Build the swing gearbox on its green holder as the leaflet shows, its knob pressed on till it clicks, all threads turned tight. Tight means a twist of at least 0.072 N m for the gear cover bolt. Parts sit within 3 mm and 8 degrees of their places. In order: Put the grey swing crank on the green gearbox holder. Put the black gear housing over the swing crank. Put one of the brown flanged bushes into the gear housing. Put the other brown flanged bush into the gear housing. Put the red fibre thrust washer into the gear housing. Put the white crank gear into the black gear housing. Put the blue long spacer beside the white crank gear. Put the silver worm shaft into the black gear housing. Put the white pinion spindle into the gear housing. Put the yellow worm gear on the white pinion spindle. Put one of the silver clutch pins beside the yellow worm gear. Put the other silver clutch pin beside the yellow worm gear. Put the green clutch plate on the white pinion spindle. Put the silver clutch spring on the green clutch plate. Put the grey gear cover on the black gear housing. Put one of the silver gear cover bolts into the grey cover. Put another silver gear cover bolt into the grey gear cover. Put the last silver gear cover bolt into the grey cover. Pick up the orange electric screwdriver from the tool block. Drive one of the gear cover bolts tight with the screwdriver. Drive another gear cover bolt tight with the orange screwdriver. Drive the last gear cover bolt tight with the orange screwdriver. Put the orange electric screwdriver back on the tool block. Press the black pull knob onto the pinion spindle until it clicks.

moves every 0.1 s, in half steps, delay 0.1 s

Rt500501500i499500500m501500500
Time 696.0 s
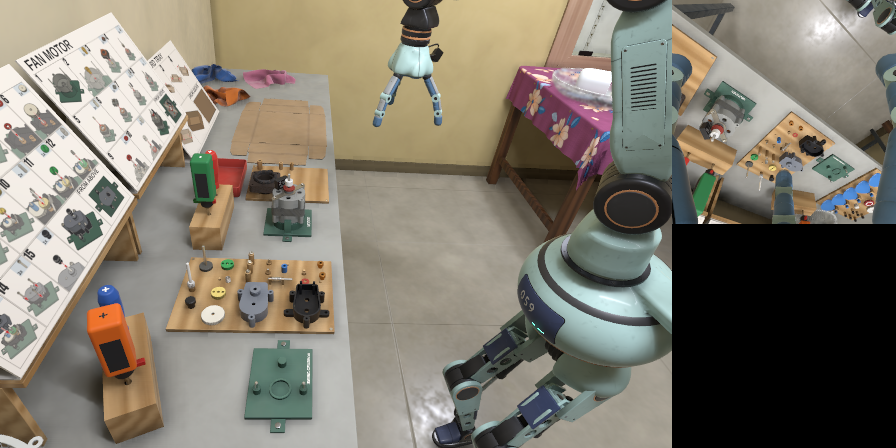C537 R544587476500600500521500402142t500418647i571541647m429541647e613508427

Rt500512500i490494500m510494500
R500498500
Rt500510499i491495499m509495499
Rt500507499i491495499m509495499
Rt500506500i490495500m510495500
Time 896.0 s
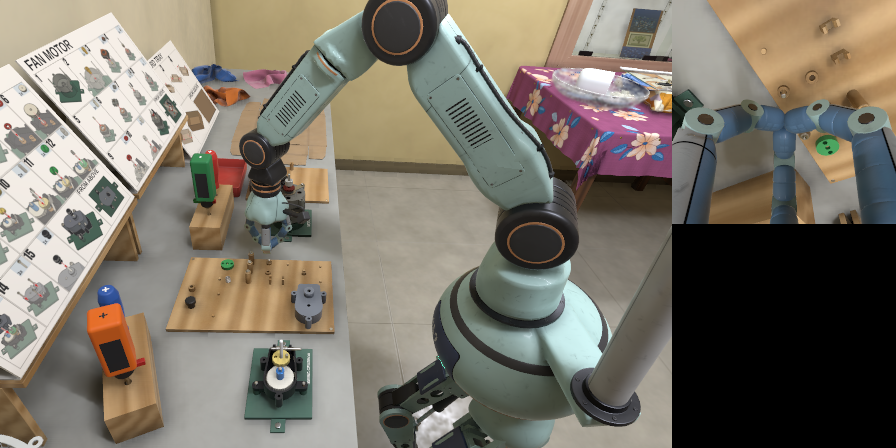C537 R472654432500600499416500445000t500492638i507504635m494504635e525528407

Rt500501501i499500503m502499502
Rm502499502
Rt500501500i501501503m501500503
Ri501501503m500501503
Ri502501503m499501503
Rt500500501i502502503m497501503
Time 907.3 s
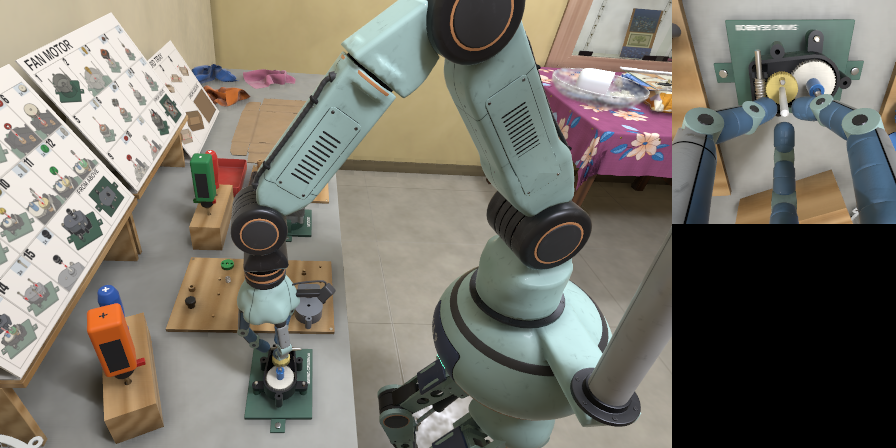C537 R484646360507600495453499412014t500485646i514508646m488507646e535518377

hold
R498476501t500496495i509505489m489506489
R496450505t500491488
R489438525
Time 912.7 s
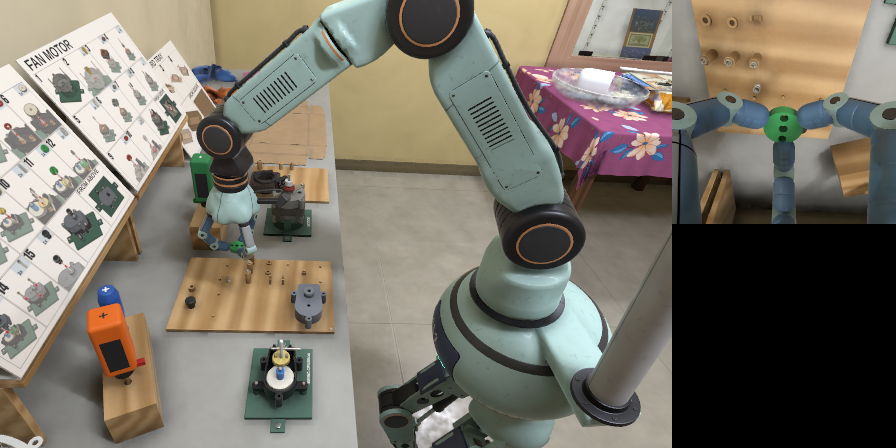C537 R462635404500600500461500408025t500479632i517510632m483510632e529522394

R550500405
R551500407
R551500407
R551500407
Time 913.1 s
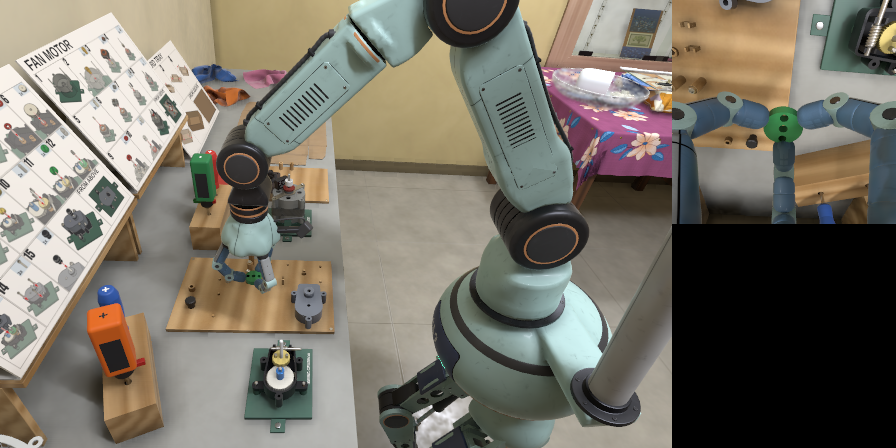C537 R475636381500600500461500408025t500479632i517510632m483510632e539515384

R549500408
R544500416500500500500
R536500429
R526506453
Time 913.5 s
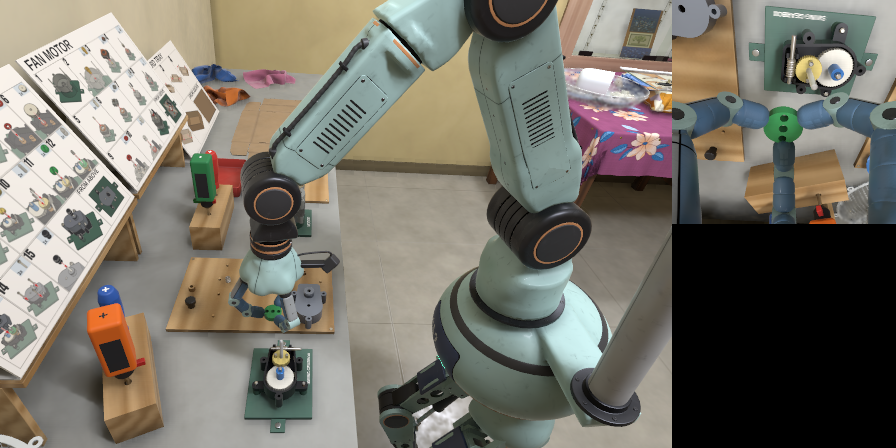C537 R484636364499600501461501408025t500479632i517510632m483510632e544513379

R515506473t500503499m504497498
hold
hold
hold
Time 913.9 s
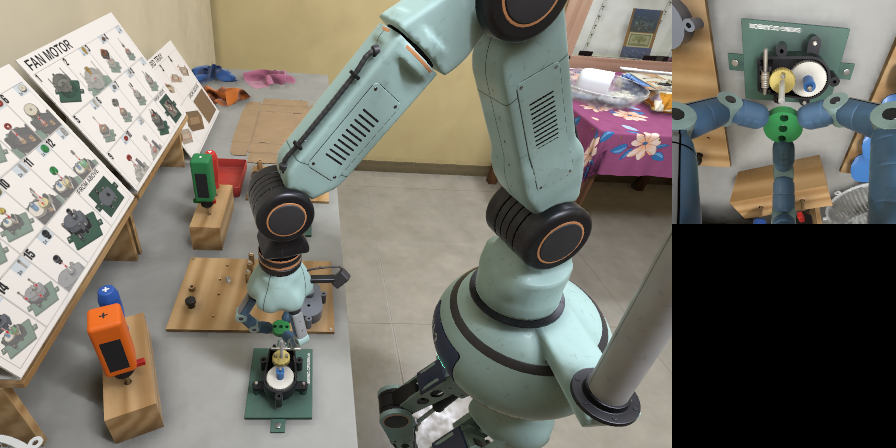C537 R487636359500600501461500408025t500479632i517510632m482510632e545512377

R499518503499502498500
R500538504499506498500
R501546502500504500500
R500546500
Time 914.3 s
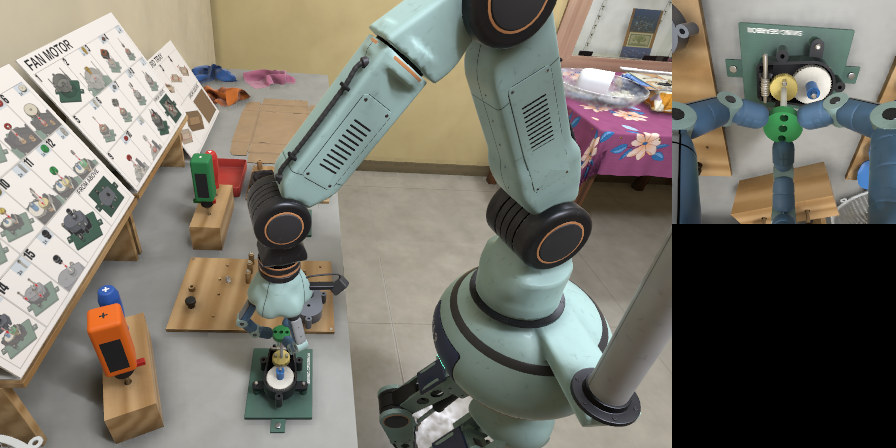C537 R487642360501600500458500409025t500479632i517510632m482510632e542514377

R500546500
R500546500
R502536499
R503524501
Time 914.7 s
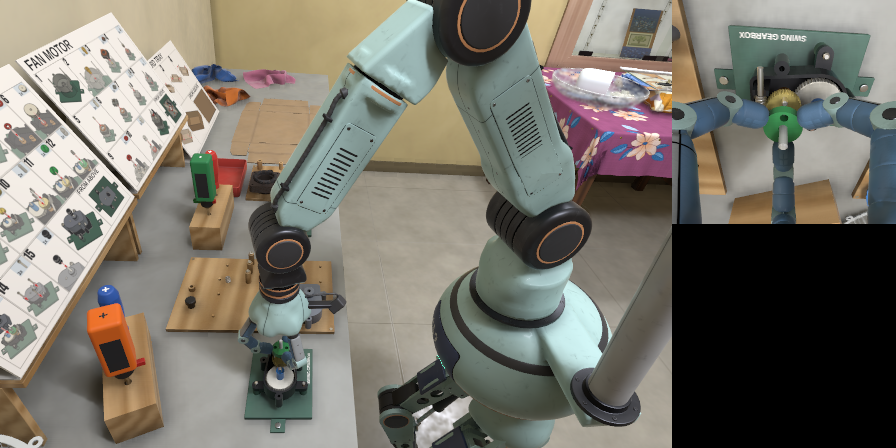C537 R487652360500600500458500409025t500479632i517510632m482510632e535518375

R501514502500496500500
R500508500500492500500
R499504498498490501500
R500502500500492500500
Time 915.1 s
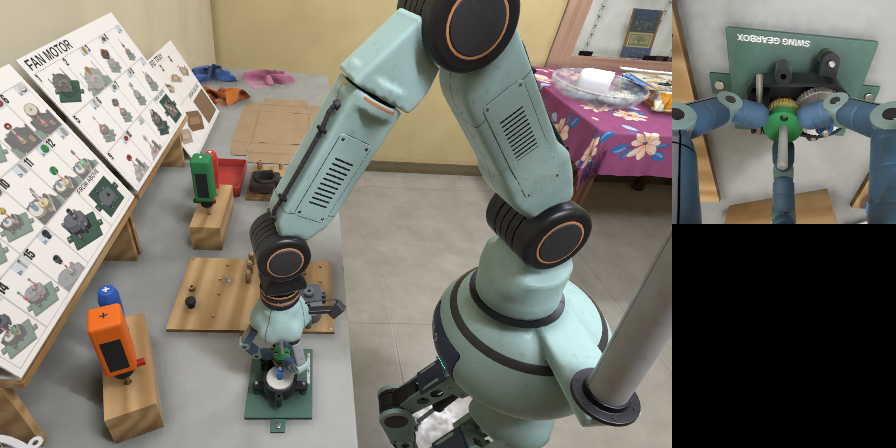C537 R487655360500600500462500407025t500479632i517510632m482510632e533520374

R500502500500494500500
Rt500504498i496497498m504497498
hold
hold
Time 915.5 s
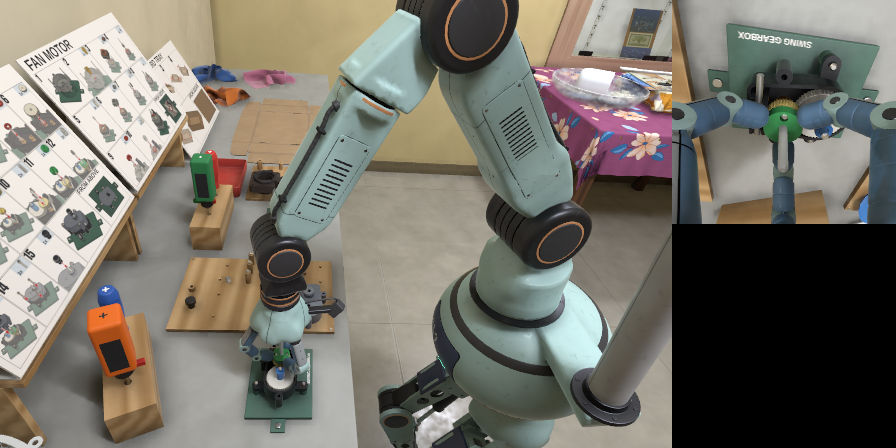C537 R487655360500600500465500406025t500479632i517510632m482509632e532520374

Rt500503498i497497498m503497498
Rt500501499i499499499m501499499
Rt500499500i501501500m499501500
Rt500497500i503502500m497502500
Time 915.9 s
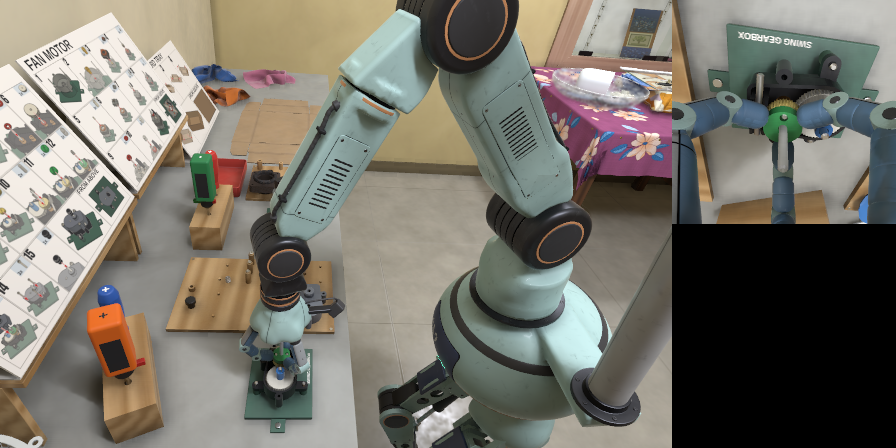C537 R487655360500600500465500406026t500478632i518510632m482509632e532520374

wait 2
Ri501501500m499501500
hold
R500498500
R500482500
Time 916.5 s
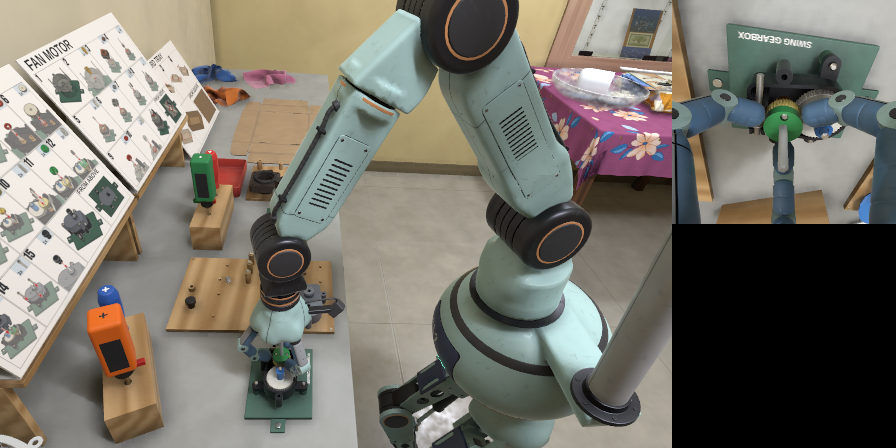C537 R487655360500600500465500406032t500475632i521512632m479512632e532520374

R500462500
R500446500
R500440500
R500448500
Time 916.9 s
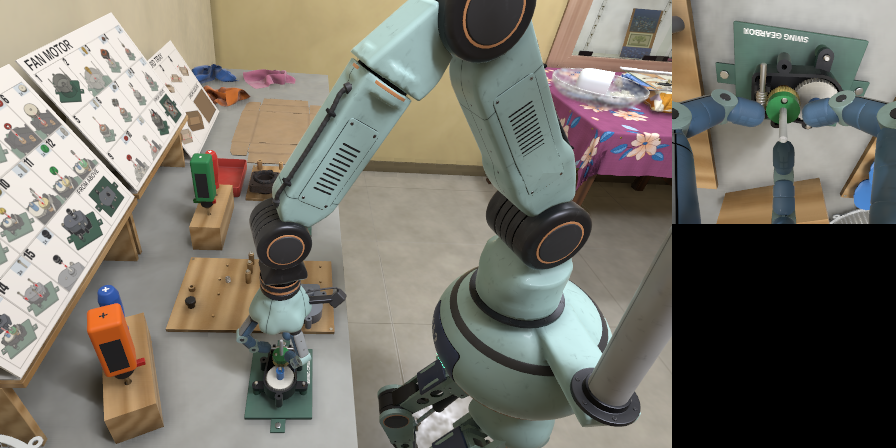C537 R487647360500600500465500406032t500475632i521512632m479512632e538517376

R498462501
R498480501
hold
hold
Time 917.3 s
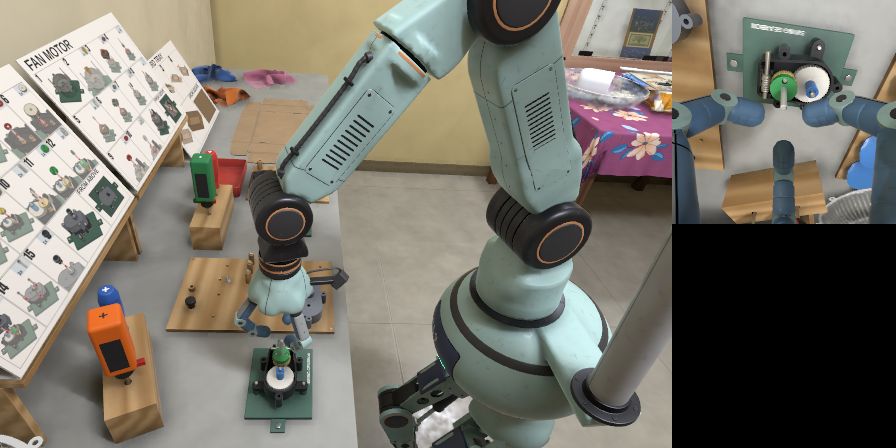C537 R487639360500600500465500406032t500475632i521512632m479512632e543513377

hold
Rt500509503i495497502m505497502
Rt500508504
Rt500509503i495497502m505497502
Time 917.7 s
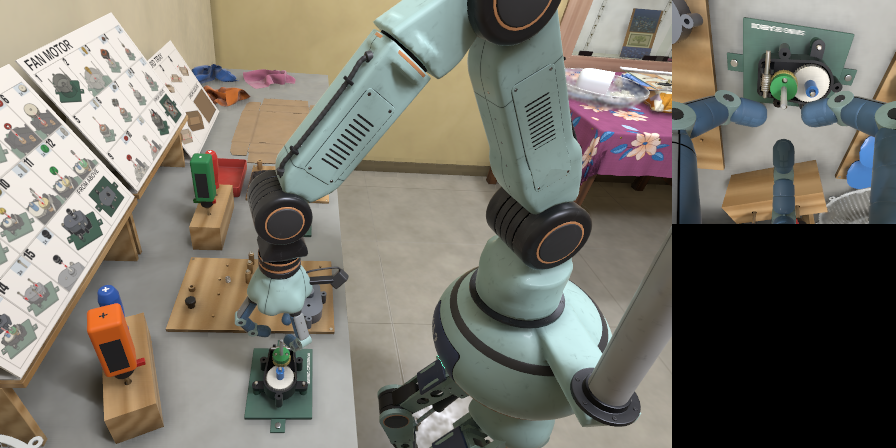C537 R487639360500600500465500406027t500480634i519511633m481511633e543513377

Rt500511500i494497502m506497502
Ri494497501m506497501
Rt500505500i494497501m506497501
Rt500501501i494497501m506497501
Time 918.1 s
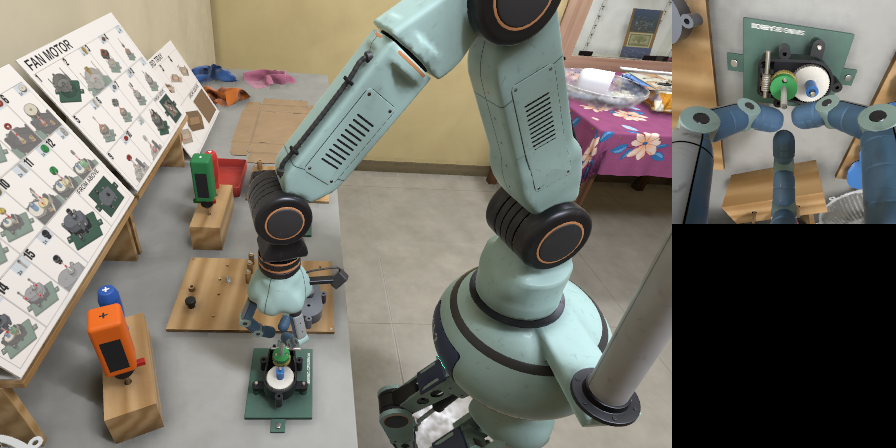C537 R487639360500600500465500406009t500491635i512507636m488507636e543513377

Rt500500502i495497501m505497501
Ri497498502m503498502
Rt500499502i500500503m500500503
Ri501501503m499501503
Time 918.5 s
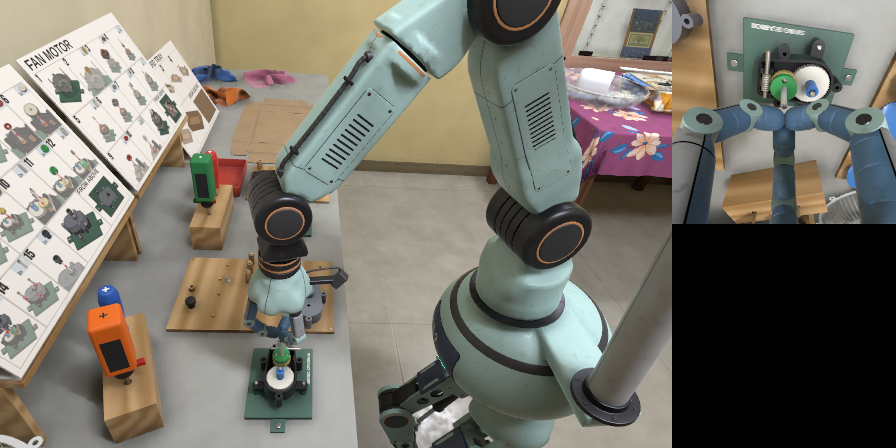C537 R487639360500600500465500406002t500491638i508505638m492505638e543513377

Ri502501503m498501503
R499500503t500500501i503501504m498501504
R491498517500498500500i503501504m497501504
R478496535500494500500t500499501i503502503m497502503
R463498557500490500500t500498503i503502504m496502504
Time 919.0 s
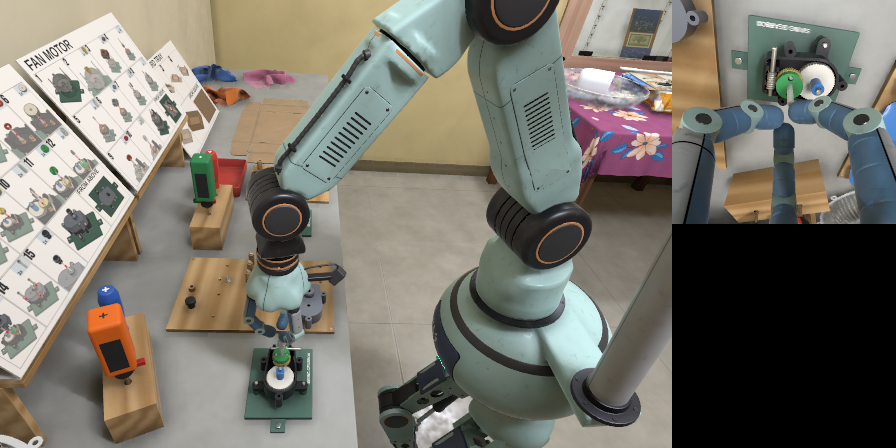C537 R484638364500600500467500405008t500491639i512507644m488507644e542513378

R454500574500488500500t500496504i503502503m497502503
R449500581501486502500t500496505
R448500584501484502500t500496504
R450500583502486499500t500496503
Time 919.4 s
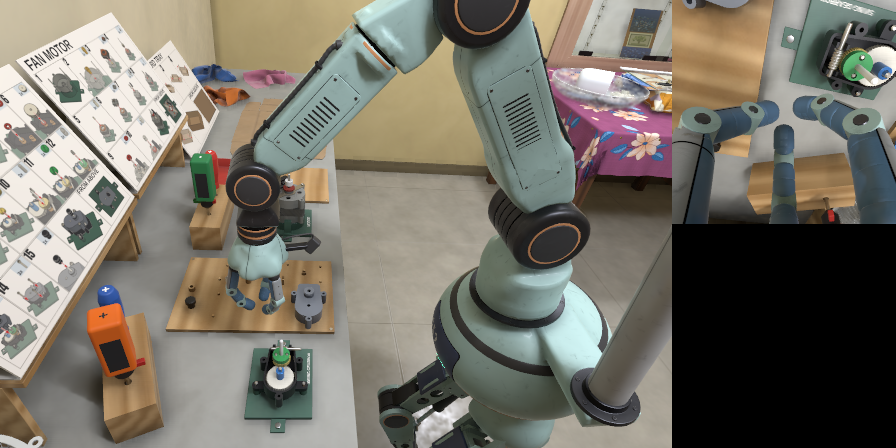C537 R474638381500600499478499403016t500486645i515508647m485509647e537517384

R447500582503486501500
R447500582501486502500
R448500584501486502500
R448502584501486502500
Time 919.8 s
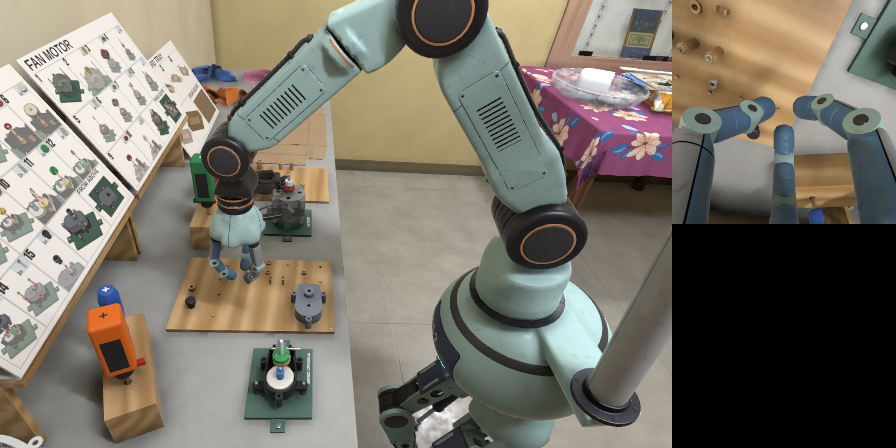C537 R463638397500600500487500401018t500483646i515508647m485509647e531520389

R451506580500486500500
R458530567502486499500
R466556554503486501500
R481572531501486502500
